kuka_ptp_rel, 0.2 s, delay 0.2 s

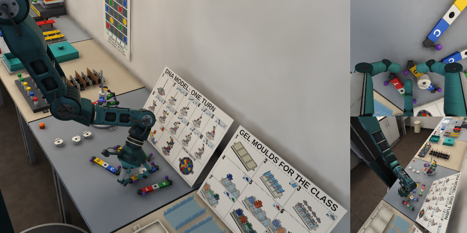R joints 20 12 66 -29 -105 -48, 348 -155 26, 0 0 -100, 89 45 0, 37, tips 0 -27 136, 23 13 136, -23 13 136. Torso joints 839. Base. Camera -91 -939 1016, 49 63 -61, 83 -56 8

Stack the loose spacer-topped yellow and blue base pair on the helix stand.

PTP_REL {A1 0.03, A2 0.92, A3 -3.51, A4 0.22, A5 2.30, A6 1.23}
GRIP(28.8)
SET_thumb({thumb_x 0.0, thumb_y 6.1, thumb_z -0.1})
SET_index({index_x -4.1, index_y -2.5, index_z -0.1})
SET_middle({middle_x 4.2, middle_y -2.0, middle_z 0.4})
